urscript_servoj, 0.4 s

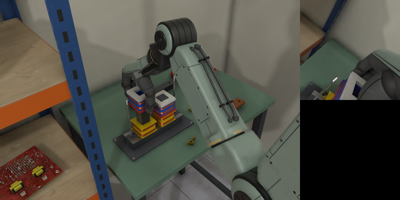R joints -1 9 117 6 -89 -9, 598 47 942, 0 0 -100, 98 20 0, 51, tips 20 21 148, 27 91 150, 5 91 150, -16 89 145. Torso joints 684. Base. Camera 2 288 1440, 72 -33 -61, -45 -89 -6
servoj([-0.0098, 0.1591, 2.0365, 0.1130, -1.5572, -0.1542])
rq_move(142)
set_thumb([0.020, 0.021, 0.148])
set_index([0.027, 0.091, 0.150])
set_middle([0.005, 0.091, 0.150])
set_ring([-0.016, 0.089, 0.145])
set_torso([0.684])
set_base([0.000, 0.000, 0.0000])

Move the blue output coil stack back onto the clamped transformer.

servoj([-0.0114, 0.1264, 1.9897, 0.1126, -1.4793, -0.1614])
rq_move(174)
set_thumb([0.020, 0.034, 0.146])
set_index([0.027, 0.083, 0.149])
set_middle([0.005, 0.087, 0.149])
set_ring([-0.016, 0.087, 0.145])
set_base([0.000, 0.000, 0.0005])
